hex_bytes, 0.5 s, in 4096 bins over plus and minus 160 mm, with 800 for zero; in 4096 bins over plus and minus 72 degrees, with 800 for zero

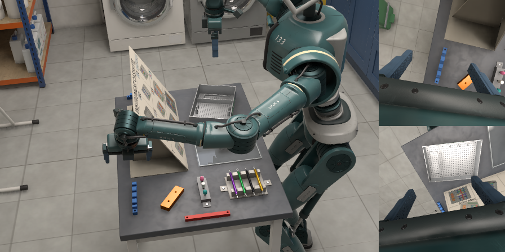R 47 891 1648, 0 100 0, -4 0 -100, 110. L -235 991 1164, -14 90 42, 99 9 14, 110. Base. Camera 1968, -3 60 80, 100 5 0

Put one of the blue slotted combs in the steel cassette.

8276F484B8008008000007128118CA7DE74A8015D1804801800
